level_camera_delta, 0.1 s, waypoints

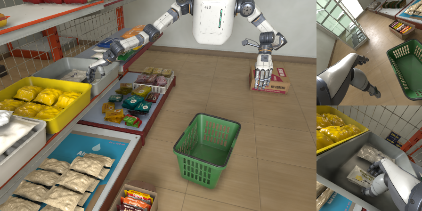R -353 553 1141, -15 97 -19, -97 -11 22, 51, tips 15 12 125, 21 79 126, 4 78 126, -12 78 122, -27 78 109. L 494 529 1063, 0 100 0, 29 0 96, 96, tips 15 12 123, 21 -106 124, 4 -106 125, -13 -107 122, -28 -104 102. Camera 1118, -1 53 85, 100 2 0

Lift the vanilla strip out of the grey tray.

R500500500500500500489t500508500i500494500m500496500r500497500l500498500 L500500500
